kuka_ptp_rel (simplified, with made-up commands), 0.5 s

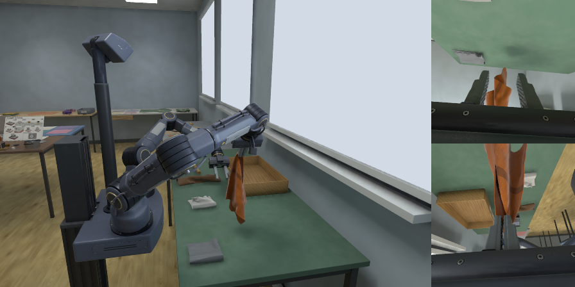R joints 41 41 79 75 -24 83 -59, 500 -136 389, 1 64 -76, -100 1 0, 2. L joints 50 50 51 92 -7 57 -95, 491 170 167, 0 -78 -62, 100 0 -1, 41. Torso joints 596. Base. Camera 198 -1098 688, 19 95 -25, 98 -20 0

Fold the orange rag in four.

R: GRIP(0.0)
